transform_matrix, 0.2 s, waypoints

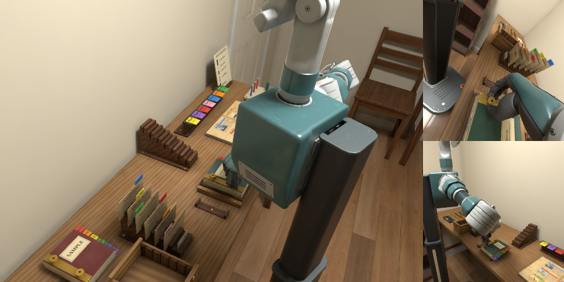R 248 -131 78, 0 -1 -100, -17 99 -1, 14, tips 14 31 124, 24 59 125, 6 61 125, -10 43 56, -22 42 51. Base. Camera -295 642 955, 53 -60 -60, -70 -71 9
matrix: -0.986 -0.167 -0.002 0.248 -0.167 0.986 -0.007 -0.131 0.003 -0.007 -1.000 0.078; gripper: 0.014; thumb: 0.014 0.031 0.124; index: 0.024 0.059 0.125; middle: 0.006 0.061 0.125; ring: -0.010 0.043 0.056; little: -0.022 0.042 0.051
base: 0.000 0.000 0.000

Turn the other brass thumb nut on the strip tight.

matrix: -0.983 0.183 -0.001 0.248 0.183 0.983 -0.007 -0.130 0.000 -0.007 -1.000 0.077; gripper: 0.000; thumb: 0.017 0.044 0.120; index: 0.023 0.053 0.123; middle: 0.006 0.056 0.123; ring: -0.010 0.042 0.056; little: -0.021 0.041 0.051
